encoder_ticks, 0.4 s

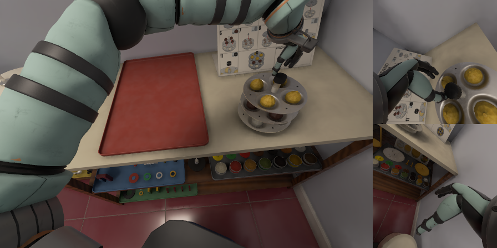R joints 14 143 -58 144 -42 -19 172, 304 -408 46, -8 7 -99, 100 -1 -8, 81, tips 13 -10 103, 18 89 104, 3 90 105. L joints 121 31 -95 68 -100 57 -161, 646 -61 184, 0 0 -100, -84 54 0, 46, tips 11 -9 104, 20 -67 105, 5 -67 106. Torso joints 153. Base. Head 22 41. Camera 197 31 473, 51 28 -81, 36 -93 -9
2207,3675,1389,3689,1570,1832,4007,81,13,-10,103,18,89,104,3,90,105,3430,2406,963,2826,909,2696,217,46,11,-9,104,20,-67,105,5,-67,106,153,0,0,2048,2296,2517

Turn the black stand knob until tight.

2210,3676,1385,3691,1568,1831,4008,81,13,-10,103,18,89,104,3,90,105,3438,2362,964,2790,907,2702,229,42,14,-14,104,20,-67,105,5,-68,106,153,0,0,2048,2296,2517
